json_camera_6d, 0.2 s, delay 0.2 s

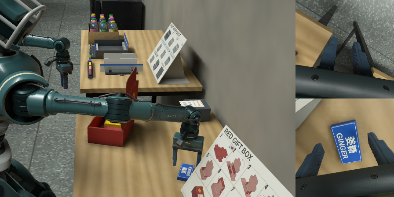R 149 253 1513, -4 92 39, -97 -14 21, 78. L -417 -66 1962, -4 91 40, -47 -37 80, 26. Base. Camera 1682, 4 -91 -41
{"right": {"position": [0.149, 0.253, 1.513], "rotation": [-0.249, 0.367, -0.896, -0.967, -0.137, 0.213], "gripper": 0.078}, "left": {"position": [-0.417, -0.066, 1.962], "rotation": [-0.881, 0.162, -0.444, -0.472, -0.370, 0.800], "gripper": 0.026}, "base": [0.000, 0.000, 0.000]}

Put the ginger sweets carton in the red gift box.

{"right": {"position": [0.153, 0.286, 1.557], "rotation": [-0.250, 0.368, -0.895, -0.967, -0.134, 0.215], "gripper": 0.078}, "left": {"position": [-0.417, -0.067, 1.962], "rotation": [-0.881, 0.162, -0.444, -0.472, -0.370, 0.800], "gripper": 0.026}, "base": [0.000, 0.000, 0.000]}
